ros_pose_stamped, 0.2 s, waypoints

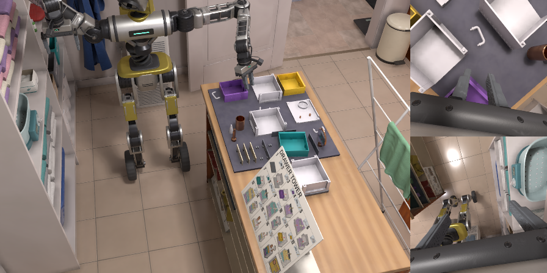R 322 -336 457, 0 0 -100, 0 -100 0, 110. L 339 484 129, 24 17 -96, 57 -82 0, 30. Base. Camera 1946 -61 1547, -67 13 -73, 20 98 -1
right_pose: {position: {x: 0.3223, y: -0.3358, z: 0.4575}, orientation: {x: 1.000, y: 0.001, z: 0.000, w: 0.000}}
right_gripper: {position: 0.1100}
left_pose: {position: {x: 0.3389, y: 0.4836, z: 0.1291}, orientation: {x: -0.944, y: -0.295, z: -0.142, w: 0.046}}
left_gripper: {position: 0.0297}
base: {forward: 0.0000, left: 0.0000, turn_left: 0.000}

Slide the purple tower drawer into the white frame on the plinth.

right_pose: {position: {x: 0.3228, y: -0.3357, z: 0.4574}, orientation: {x: 1.000, y: 0.001, z: 0.000, w: 0.000}}
left_pose: {position: {x: 0.3222, y: 0.4482, z: 0.1309}, orientation: {x: -0.811, y: -0.554, z: -0.157, w: 0.107}}
base: {forward: -0.0006, left: -0.0001, turn_left: 0.000}
